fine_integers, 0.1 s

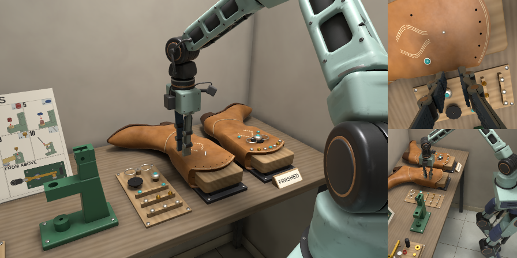R 547 -171 924, 2 -1 -100, -95 30 -2, 24. Base. Camera -23 380 1345, 63 -66 -42, -72 -69 0
54744,-17066,92375,-18528,25258,-214,2399,0,0,0

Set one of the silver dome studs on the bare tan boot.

51712,-13184,92375,-18546,25263,-140,2400,-3,-5,-1
